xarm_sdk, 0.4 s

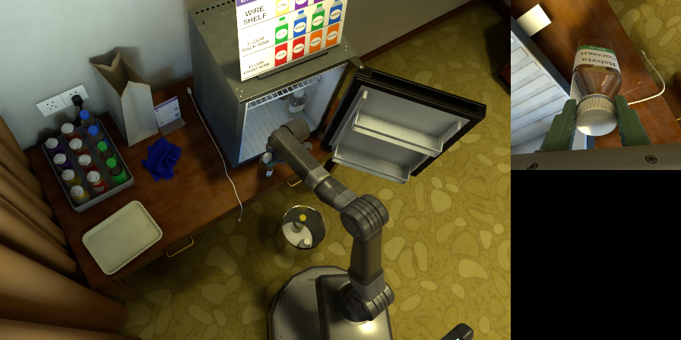R 563 322 900, 0 26 -96, -100 1 0, 38. Base. Camera -70 536 2343, 38 -10 -92, -6 -99 9
arm.set_servo_cartesian([563.3, 322.0, 900.4, 179.8, 15.2, -90.9])
arm.set_gripper_position(291)
base.move(0.0, 0.0, 0.0)

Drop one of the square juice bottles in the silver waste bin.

arm.set_servo_cartesian([561.4, 320.0, 924.3, 179.9, 15.2, -90.9])
arm.set_gripper_position(252)
base.move(-0.1, -0.1, 0.0)
